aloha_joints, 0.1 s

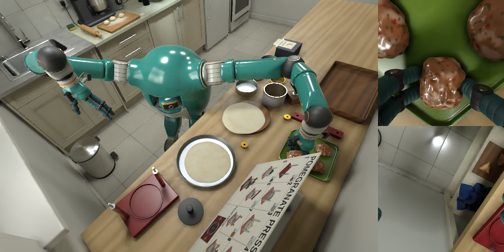R joints 145 75 -76 103 127 -109 -23, 406 -182 1157, 0 1 -100, 0 100 1, 126, tips 0 -75 146, 12 74 147, -12 74 147. L joints -30 92 58 93 -83 95 14, 340 604 921, -1 0 -100, 96 27 -1, 41, tips 0 30 146, 12 -28 147, -12 -29 147. Torso joints 396. Base. Camera 806 350 1658, -59 -23 -78, -21 97 -12
[-0.518, 1.603, 1.013, 1.618, -1.455, 1.657, 0.240, 0.33, 0.000, 0.030, 0.146, 0.012, -0.028, 0.147, -0.012, -0.029, 0.147, 2.538, 1.305, -1.334, 1.799, 2.214, -1.896, -0.399, 1.00, 0.000, -0.075, 0.146, 0.012, 0.074, 0.147, -0.012, 0.074, 0.147, 0.396, 0.000, 0.000, 0.000]

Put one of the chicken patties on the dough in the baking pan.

[-0.518, 1.602, 1.013, 1.619, -1.456, 1.655, 0.240, 0.19, 0.000, 0.025, 0.145, 0.012, -0.025, 0.146, -0.012, -0.026, 0.146, 2.538, 1.305, -1.334, 1.799, 2.214, -1.896, -0.399, 1.00, 0.000, -0.075, 0.146, 0.012, 0.074, 0.147, -0.012, 0.074, 0.147, 0.396, 0.000, 0.000, 0.000]
